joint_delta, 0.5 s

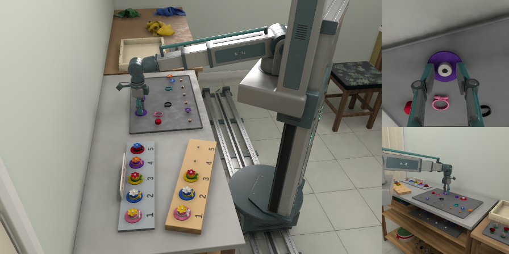R joints -30 80 93 93 0 -80 7, 604 314 27, 0 0 -100, 39 -92 0, 35. Torso joints 656. Base. Camera -261 1426 944, 38 -71 -59, -89 -46 0

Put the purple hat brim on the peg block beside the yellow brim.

R500500500500500500500465 B500500500
